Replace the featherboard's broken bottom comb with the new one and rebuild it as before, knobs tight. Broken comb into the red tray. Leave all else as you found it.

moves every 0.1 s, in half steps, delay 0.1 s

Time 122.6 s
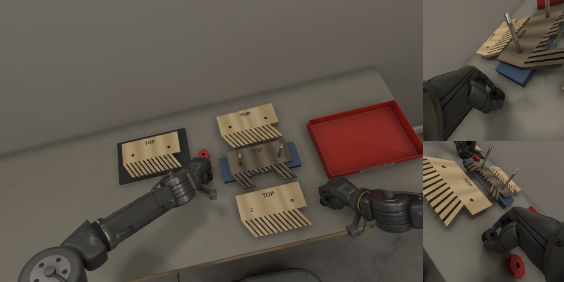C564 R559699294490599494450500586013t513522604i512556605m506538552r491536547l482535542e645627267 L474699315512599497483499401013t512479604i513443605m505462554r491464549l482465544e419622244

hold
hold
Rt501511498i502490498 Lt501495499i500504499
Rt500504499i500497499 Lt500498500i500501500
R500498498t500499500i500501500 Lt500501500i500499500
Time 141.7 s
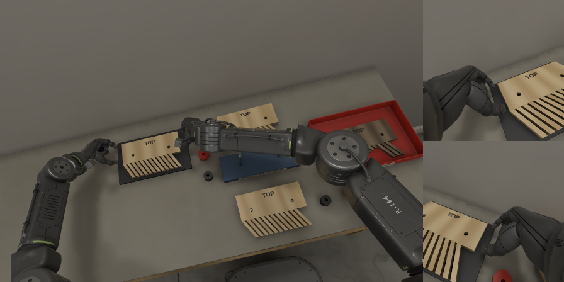C564 R455690344454588491482501598027t513512605i513567605m505537562r491534555l482533550e552638301 L400690333546588510522500402027t513488604i513434606m505463562r491466555l482467550e406634237

hold
L502498498500500500500
L502498498
hold
hold
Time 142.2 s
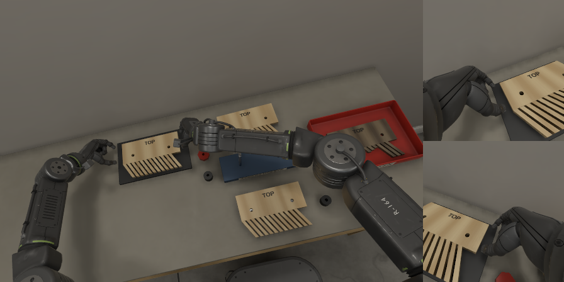C564 R455690344454588491482500598027t513512605i513567605m505537562r491534555l482533550e551639300 L399690333546588511522500402027t513488604i513434606m505463562r491466555l482467550e406634237

hold
R504498498
R508498498 L506496498
hold
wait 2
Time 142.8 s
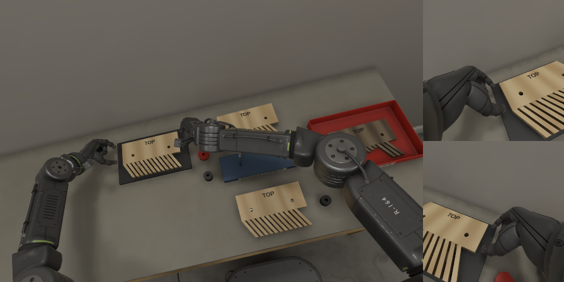C564 R455690345454588491482500598027t513512605i513567605m505537562r491534555l482533550e551639300 L399690333546588511522500402027t513488604i513434606m505463562r491466555l482467550e406634237

L504498498
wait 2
R502506498 L504506498
R502516498e492520492 L506514500
R498526498502500500500e486528488 L508526500500502502500
R496530496e484534486 L510530500
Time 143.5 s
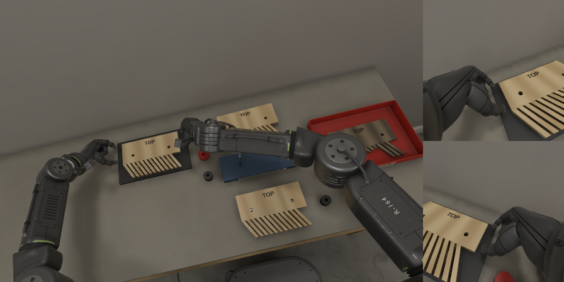C564 R455691345454588491482500598027t513512605i513567605m505537562r491534555l482533550e551640300 L399691333546588511522500402027t513488604i513434606m505463562r491466555l482467550e406634237

R494524496 L514524502
R492516496 L516516502
R490506496 L518506502
R488502494 L518502500
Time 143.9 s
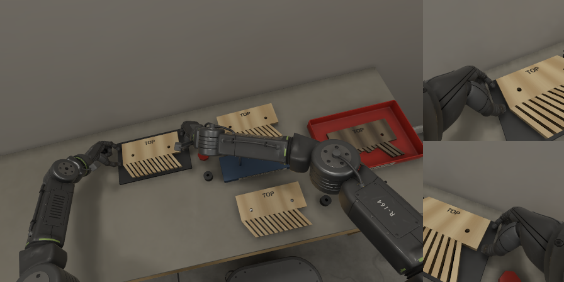C564 R454695344454588492482500598027t513512605i513567605m505537562r491534555l482533550e549644298 L401695334546588510521500402027t513488604i513434606m505463562r491466555l482467550e407636238

R488500494 L518498500
R488498494 L516496500
R490496496t502499500 L514494500
R492490494 L514490500
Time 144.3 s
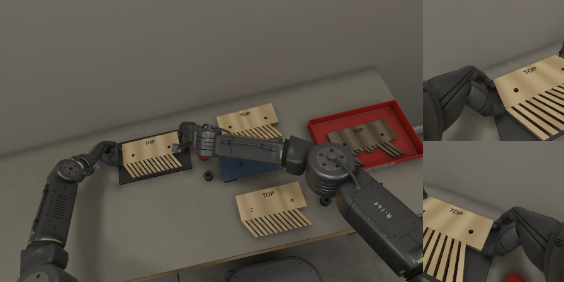C564 R452695344454588492482499598027t510513605i512567605m505537562r491534555l482533550e547644297 L403695334545589510521500402027t511488604i512434605m505463562r491466555l482467550e407636238

R494472494 L512474500t504500501i502500500e498484506
R496450492t506499500i502500500 L512452500
R496422492t507499500 L512422500t505501501
R496400492t508499500 L512400500i503501500
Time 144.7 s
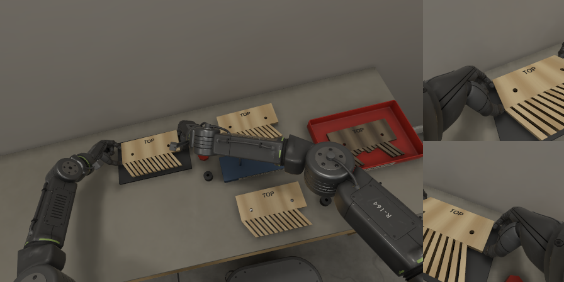C564 R452693344454589493483499599027t508513604i511567605m506537562r491534555l482533550e547643297 L403693334545589510522500402027t510487604i511433605m505463562r491466555l482467550e406634237

R496386492t509499500i503499501 L512386500t506501500
R496382492e500436510 L512384500t507501500
R496398492t510499500e498440506 L512398500t508501500i504501500
R494420492t511499500i504499500e490450502 L512420500i504501501
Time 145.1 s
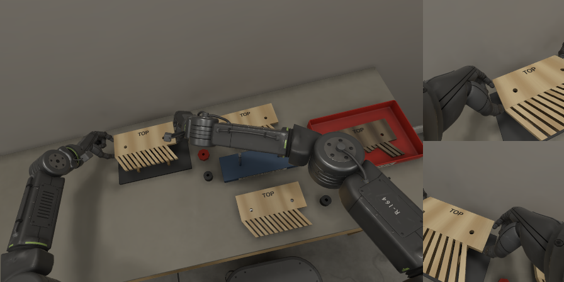C564 R452677344454589493483499599027t509512604i511567605m506537562r491534555l482533550e549636300 L403677334545589510522500402027t510487604i511433605m505463562r491466555l482467550e405628235

R494450492 L512450500t508501501
Rt512499501 Lt509502501i504502501
Rt512500501
R494494492 Lt510502500
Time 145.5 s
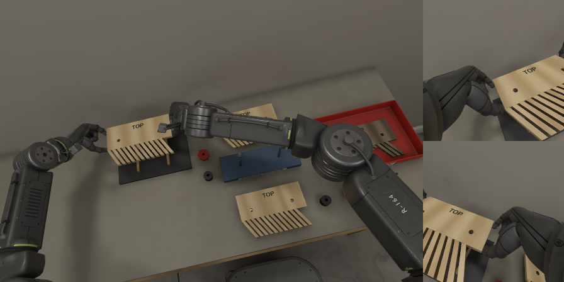C564 R452668344454589493483499599028t510511604i512566605m506537562r491534555l482533550e549629301 L402667334545589510522500402027t510487605i512433605m505463562r491466555l482467550e405625234

Rt513501500
Rt513501500 Lt511502500
Li504502500 B499500500
Rt514501500 Lt511502500 B490497500
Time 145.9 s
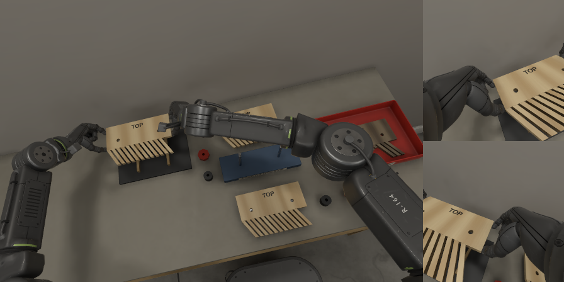C564 R452667344455589492483500598028t510511604i513566605m506537562r491534555l482533550e549629301 L402667334545589511522501402027t510488604i512433605m505463562r491466555l482467550e405625234

Lt512502500 B476493501
Rt515502500i503500501 L518494494500502498500t512501500i504501500 B464490502
B461489502
Lt512501500 B469492501
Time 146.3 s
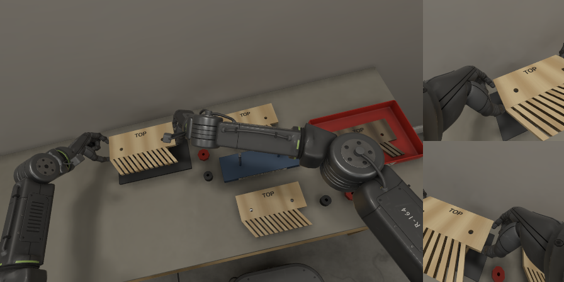C564 R456667335455589492482500598028t511511604i513566605m506537562r491534555l482533550e553629294 L407667324545589510522500402028t511488604i513433605m505463562r491466555l482467550e408624225

Rt516502500 L514502506t512501500
hold
Rt516502500 Li504502501
Lt513501500
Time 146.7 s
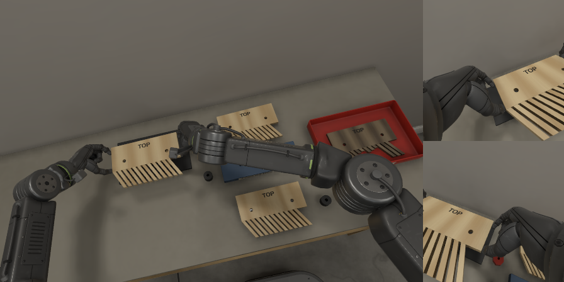C564 R459667329455589492482500598027t511512604i513566606m506537562r491534555l482533550e556629286 L409667318545589510522500403028t512488604i513433605m505463562r491466555l482467550e412625219

Rt517502500i502500500
Lt513501500
Rt517502499i502501500
Rt517503499i502501500
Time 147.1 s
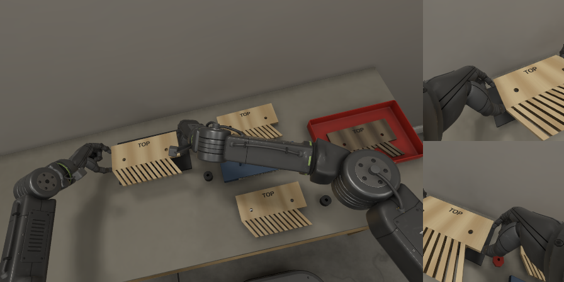C564 R459667329455589492482499598027t511511605i513566606m506537562r491534555l482533550e556629286 L409666318545589511522501403027t512488604i513433606m505463562r491466555l482467550e412624218

Rt518503499 Lt514501500i503502500
hold
Rt518503499i502501500
hold
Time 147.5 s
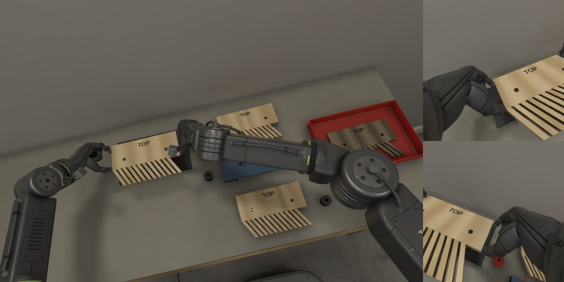C564 R459667330455589492482500598027t511512604i513566605m506537562r491534555l482533550e556629286 L409667319545589510522500402027t512488604i513433605m505463562r491466555l482467550e412625219

Rt519503499
hold
Lt514501500i502502501
hold
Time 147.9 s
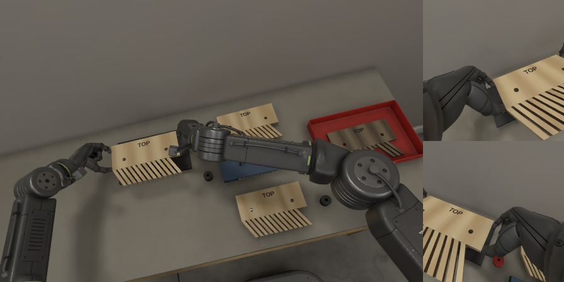C564 R459667329455589492481500598027t511512604i513567605m506537562r491534555l482533550e556629286 L409667319545589511522500402027t512488604i513433605m505463562r491466555l482467550e412625219

Lt515501499
Ri501500500
R496498492t519504498 L520498502
R504498492t519504499 L530498502i502502500
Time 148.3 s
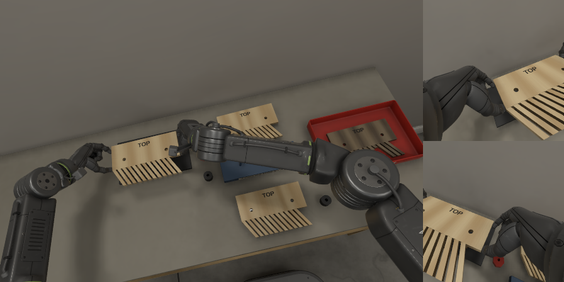C564 R459667329455589492481500598028t511512604i513567605m506537562r491534555l482533550e556629286 L409667319545589510522500402027t512488604i513433606m505463562r491466555l482467550e412625219

R520498494 L544498502i503502499
R542498494 L566498502t516501500
R564498494 L588498504
R586498496 L610498503
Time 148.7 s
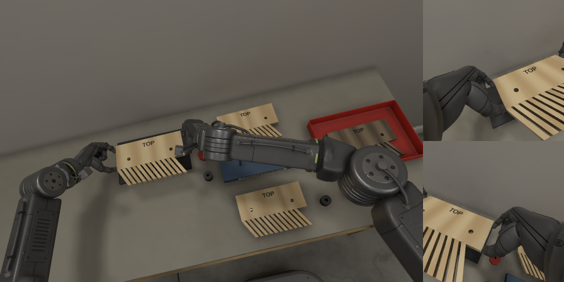C564 R463667330455589492481499598028t511512604i513567605m506537562r491534555l482533550e560629288 L413667319545589510522500402028t512489604i513434605m505463562r491466555l482467550e412624218

R602498495i501499501e600502525 L626498505t516500500
R612498495498502502500e612500519 L636498505
R616498495e614496513 L640498505t515499500
R616498495 L642498503i502501501
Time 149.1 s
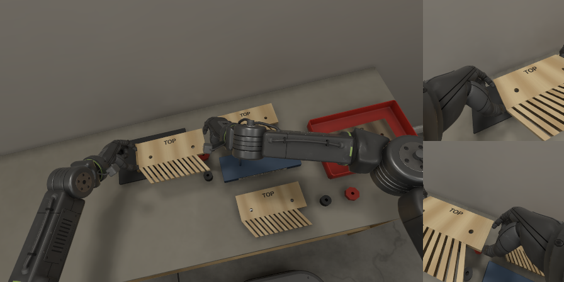C564 R480667330454589492482499598027t511512604i513567606m506537562r491534555l482533550e577629292 L430667320544589510522500402028t512489604i513434605m505463562r491466555l482467550e412623217

R616498495 L642498503e512488534
R616498497 L642498503e516480542
R618498497i502498500 L642498503500502498500t515499500e520480550
R618500497 L642500503i502501500
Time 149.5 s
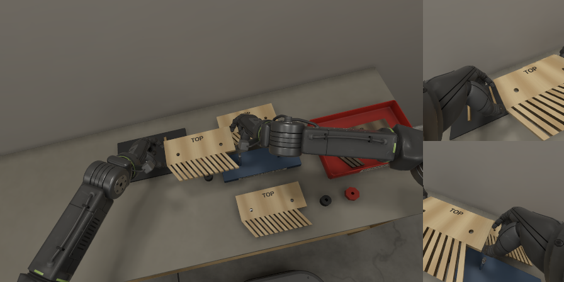C564 R499667331455589492482499598027t511512604i512567606m506537562r491534555l482533550e596629293 L449667321545589510522500402027t512488604i513434606m505463562r491466555l482467550e413621221

R618504495 L642502503
R616506495500502502500t519504499 L640506503
R614510495i502498499e600500461 L638508503
R608512497 L632512503
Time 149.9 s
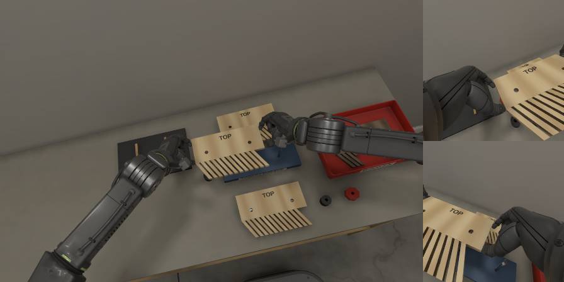C564 R519668332454589493482499598027t511512604i512567606m506537562r491534555l482533550e614630289 L469668322544589509521500402027t512488605i513434605m505463562r491466555l482467550e416619228

R598514497 L622514501
R580516496 L604516499t515499499e538504560
R558514496 L582514500
R532512494 L556510500
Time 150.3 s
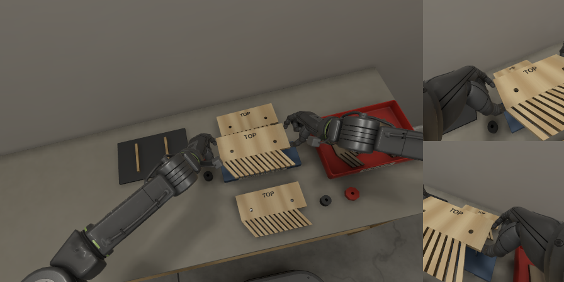C564 R535670332454589493482499598027t511512604i513567605m506537562r491534555l482533550e628630283 L485670323544589509521500402027t511488604i513433605m505463562r491466555l482467550e421619237

R512508494 L536508498
Ri501497501 Li502501500
Rt518505499 L516502498
hold
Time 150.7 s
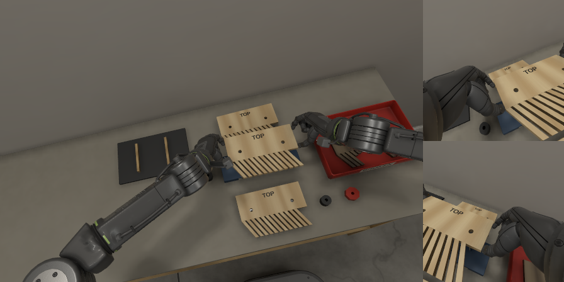C564 R539672332455589492483499598027t511512604i512567605m506537562r491534555l482533550e632630280 L489672323544589509521500402027t511488604i513433605m505463562r491466555l482467550e423620241

Ri502497500
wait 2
R488500494 L512500498t515499500
Li502502500
R488504494 L512504496
R486508494t517505499 L512508496
R488510494 L512510496
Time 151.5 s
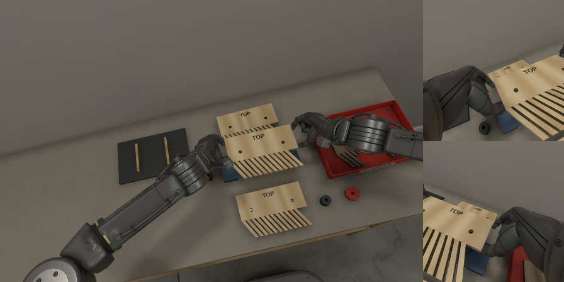C564 R539672332455589493483499598027t511512604i513567605m506537562r491534555l482533550e632630280 L489672323545589509521500402027t511488604i512433605m505463562r491466555l482467550e423620241

R488510494 L512510498
hold
Lt514498500
R488500494 L512500498
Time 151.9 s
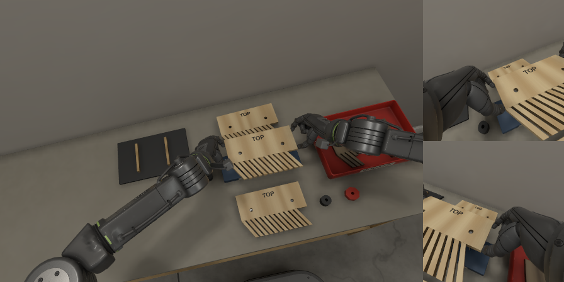C564 R539674332455589493482499598027t511512604i513567605m506537562r491534555l482533550e632631280 L489674322545589509521500402027t511488604i512433605m505463562r491466555l482467550e423621241

Li502502501
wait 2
R488506494 L512506498
R488514494 L512516498
R488530494 L512532498
R490544494 L512546500t515499500
